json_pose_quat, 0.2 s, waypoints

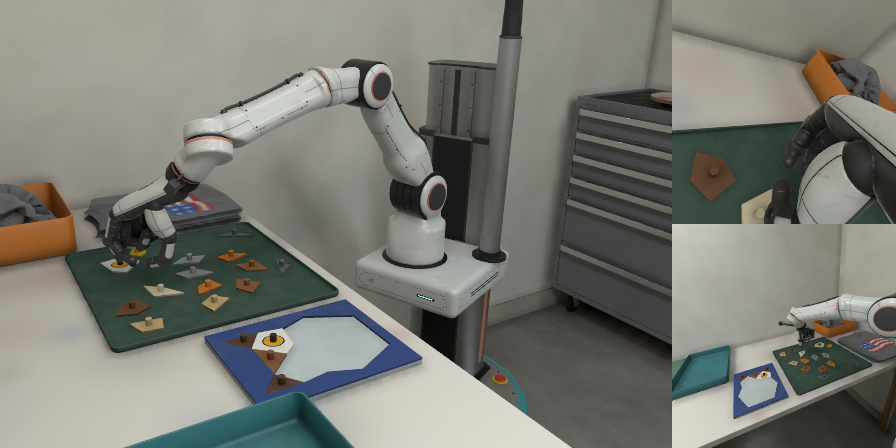R 746 -220 55, 3 -3 -100, 38 -92 4, 6, tips 24 47 154, 26 86 156, 9 62 105, -14 57 94, -30 56 85. Base. Camera 1448 772 575, -75 -56 -35, -60 80 1
{"arm": {"position": [0.746, -0.220, 0.055], "rotation": [0.018, 0.980, 0.196, 0.012], "gripper": 0.006, "thumb": [0.024, 0.047, 0.154], "index": [0.026, 0.086, 0.156], "middle": [0.009, 0.062, 0.105], "ring": [-0.014, 0.057, 0.094], "little": [-0.030, 0.056, 0.085]}, "base": [0.000, 0.000, 0.000]}

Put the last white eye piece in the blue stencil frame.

{"arm": {"position": [0.711, -0.327, 0.040], "rotation": [0.027, 0.999, -0.044, 0.000], "thumb": [0.025, 0.047, 0.154], "index": [0.025, 0.085, 0.157], "ring": [-0.014, 0.057, 0.093], "little": [-0.030, 0.054, 0.083]}}
